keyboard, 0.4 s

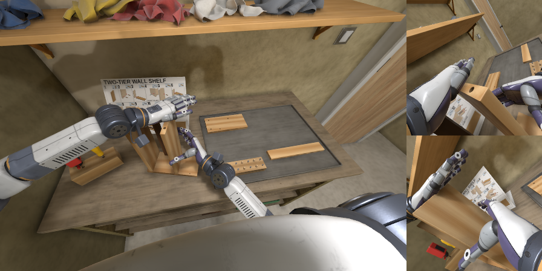R -117 473 321, -100 0 7, 7 -2 100, 96, tips 15 -30 112, 21 124 112, 4 125 113, -13 125 110, -29 119 90. L -91 408 379, 38 88 30, -65 48 -59, 30, tips 56 -104 74, 27 -144 97, 4 -153 102, -18 -145 97, -40 -123 85. Base. Head -14 52. Camera 664, 0 79 61, 100 0 0

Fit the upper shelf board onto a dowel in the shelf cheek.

L> r2 x1 thumb 0 -1 0
